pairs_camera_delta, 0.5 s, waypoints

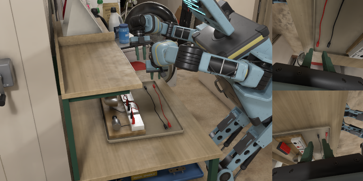R 30 -186 1798, 10 99 3, 96 -10 25, 28. L 104 -74 1687, -1 54 84, -100 7 -5, 28. Base. Camera 814, -2 -89 -46

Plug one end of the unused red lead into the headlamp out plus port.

R: position x=-1 y=-16 z=+23 rotation rx=-2.3 ry=+5.6 rz=-2.1 | L: position x=-5 y=+12 z=+37 rotation rx=+0.2 ry=-0.2 rz=+0.1 | base forward=+0 left=+0 turn_left=+0.0
